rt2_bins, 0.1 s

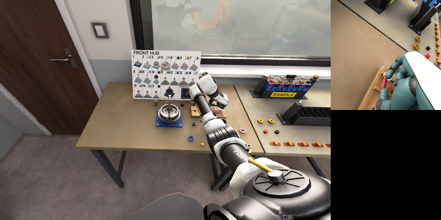R 470 -586 43, 10 -4 -99, -43 -90 0, 12, tips 17 27 106, 18 64 108, 7 44 67, -10 41 60, -22 41 55. Base. Head -27 46. Camera 69 -42 653, 61 -31 -73, -45 -89 0

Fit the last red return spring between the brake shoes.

0 128 129 129 128 128 128 229 128 128 128 128 128 128 128 128 128 128 128 128 128 128 128 128 128 128 128 128
